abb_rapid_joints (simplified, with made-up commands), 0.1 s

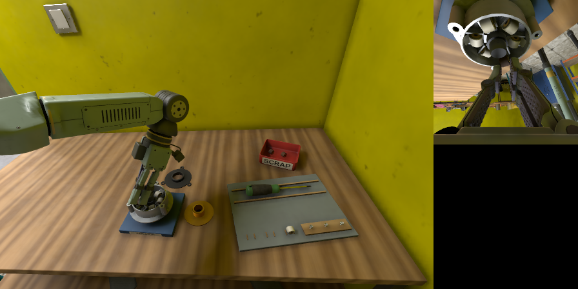R joints -56 120 107 92 57 112 11, 621 169 102, -56 24 -79, -57 -80 16, 13. Torso joints 607. Base. Camera 359 -165 511, 75 30 -58, 33 -94 -6
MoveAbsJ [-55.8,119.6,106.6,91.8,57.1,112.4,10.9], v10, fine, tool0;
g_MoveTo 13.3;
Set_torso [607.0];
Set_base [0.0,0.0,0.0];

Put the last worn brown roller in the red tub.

MoveAbsJ [-69.2,117.4,92.3,101.3,60.6,104.9,6.9], v600, fine, tool0;
g_MoveTo 10.2;
Set_torso [608.2];
Set_base [-0.1,-0.1,0.0];
